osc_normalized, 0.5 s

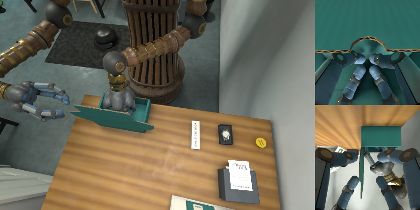R 714 -217 949, 0 88 -47, -70 33 63, 64, tips 0 -42 179, 42 0 179, 0 42 179, -42 0 179. L 705 9 836, 50 1 -86, -60 72 -35, 20, tips 0 20 179, 20 0 179, 0 -20 179, -20 0 179. Base. Camera 881 234 1531, -38 -10 -92, -17 98 -4

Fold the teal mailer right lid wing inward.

[0.295, 0.012, 0.005, 0.005, -0.004, 0.009, 0.34, 0.000, 0.000, 0.000, 0.000, 0.000, 0.000, 0.000, 0.000, 0.000, 0.000, 0.000, 0.000, 0.219, 0.001, 0.000, -0.006, 0.006, 0.017, 0.80, 0.000, 0.000, 0.000, 0.000, 0.000, 0.000, 0.000, 0.000, 0.000, 0.000, 0.000, 0.000, 0.000, 0.000, 0.000]
